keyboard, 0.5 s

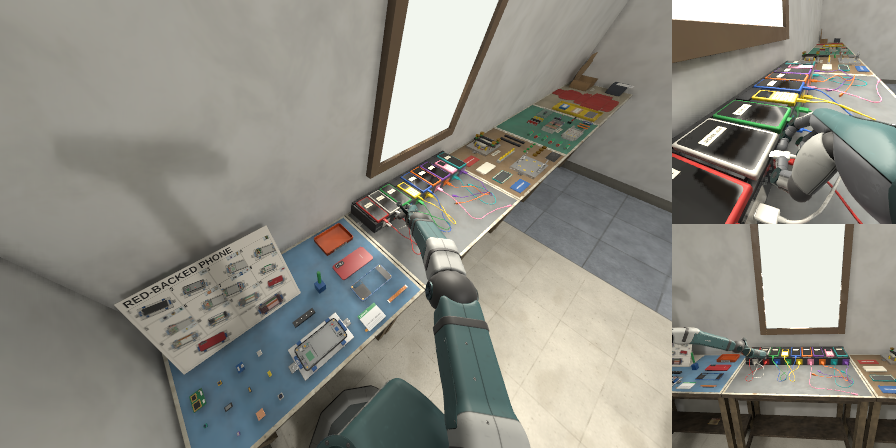R 288 765 704, -45 74 50, 79 6 62, 1, tips 17 35 106, 24 57 109, 6 45 62. Base. Head 52 50. Camera 825, 0 77 64, 100 0 0

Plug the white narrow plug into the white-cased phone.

> x1 thumb 0 0 1
